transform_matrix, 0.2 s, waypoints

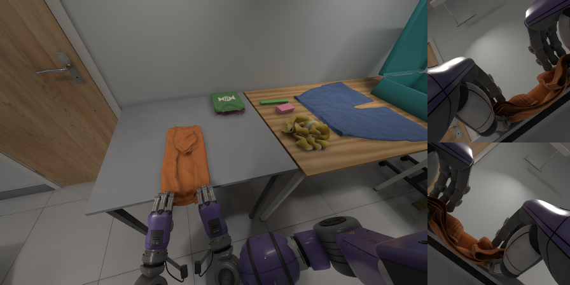R 388 -19 790, 93 5 -37, 36 12 93, 20, tips 15 29 125, 21 64 126, 4 65 125, -13 65 122. L 390 92 791, 92 -12 -37, -35 16 -92, 19, tips 15 -30 124, 21 -65 125, 4 -64 125, -13 -63 122. Base. Head -11 47. Camera 174 -16 1283, 67 -14 -73, -20 -98 0
right matrix: -0.091 0.358 0.929 0.388 0.991 0.120 0.051 -0.019 -0.094 0.926 -0.366 0.790; gripper: 0.020; thumb: 0.015 0.029 0.125; index: 0.021 0.064 0.126; middle: 0.004 0.065 0.125; ring: -0.013 0.065 0.122
left matrix: -0.171 -0.352 0.920 0.390 -0.980 0.156 -0.123 0.092 -0.100 -0.923 -0.372 0.791; gripper: 0.019; thumb: 0.015 -0.030 0.124; index: 0.021 -0.065 0.125; middle: 0.004 -0.064 0.125; ring: -0.013 -0.063 0.122
base: 0.000 0.000 0.000
head: -0.199 0.821

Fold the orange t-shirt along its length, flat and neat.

right gripper: 0.007; thumb: 0.016 0.040 0.122; index: 0.021 0.058 0.124; middle: 0.004 0.062 0.124; ring: -0.013 0.060 0.122
left matrix: -0.171 -0.352 0.920 0.390 -0.980 0.156 -0.123 0.092 -0.100 -0.923 -0.371 0.791; gripper: 0.015; thumb: 0.015 -0.032 0.124; middle: 0.004 -0.063 0.125; ring: -0.013 -0.060 0.122
base: 0.001 0.000 0.000
head: -0.197 0.821
